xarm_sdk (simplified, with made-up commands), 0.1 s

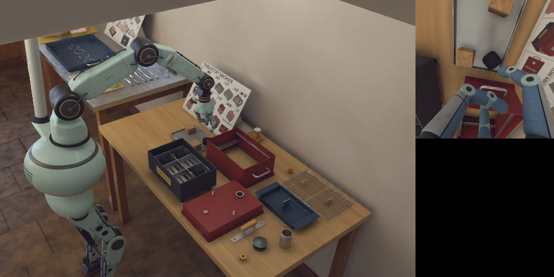R 611 -103 121, 0 -5 -100, 95 -32 2, 54, tips 0 28 102, 31 18 147, -37 20 147. Base. Camera -436 -1523 1301, 49 65 -58, 81 -59 2
arm.set_servo_cartesian([610.9, -102.9, 121.4, 178.9, 2.9, 71.4])
arm.set_gripper_position(325)
arm.move_thumb(0.0, 28.3, 101.8)
arm.move_index(30.7, 17.8, 146.7)
arm.move_middle(-36.5, 20.0, 147.2)
base.move(0.0, 0.0, 0.0)

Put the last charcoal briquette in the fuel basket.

arm.set_servo_cartesian([616.0, -96.1, 111.2, 177.9, 2.7, 53.7])
arm.set_gripper_position(324)
arm.move_thumb(0.0, 28.2, 101.9)
arm.move_index(30.2, 17.2, 146.7)
arm.move_middle(-35.8, 20.2, 147.0)
base.move(-0.1, -0.2, 0.0)
